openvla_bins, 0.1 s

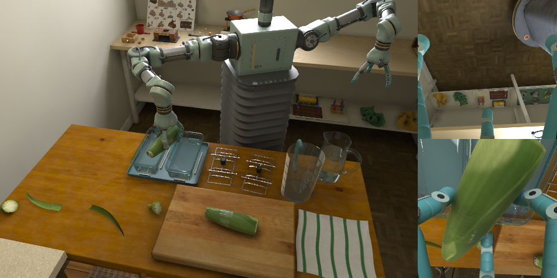R -169 5 1332, 2 77 63, 83 34 -44, 73, tips 0 -51 147, 37 20 146, -36 20 146. L 736 -275 1448, 0 76 65, -97 15 -18, 142, tips 0 82 147, 71 -41 147, -71 -41 147. Base. Camera 1031, 0 -76 -65

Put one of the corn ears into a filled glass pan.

117 120 137 128 117 120 103 128 128 128 128 128 128 128 128 128 128 128 128 128 128 128 255 128 128 128 128 128 128 128 128 128 128 128 128
